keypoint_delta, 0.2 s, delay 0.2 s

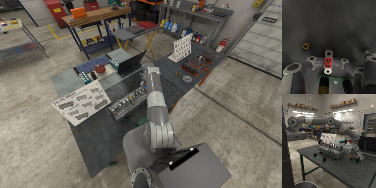R 54 948 830, 0 100 1, 68 -1 74, 16, tips 0 -22 157, 30 111 168, 0 17 159, -30 112 168. Base. Head -26 55. Camera 958, 0 82 58, 100 0 0

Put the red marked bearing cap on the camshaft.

R488486497509499509490499487t500507497i500488507m500489495r500488507 B500500500 E501500
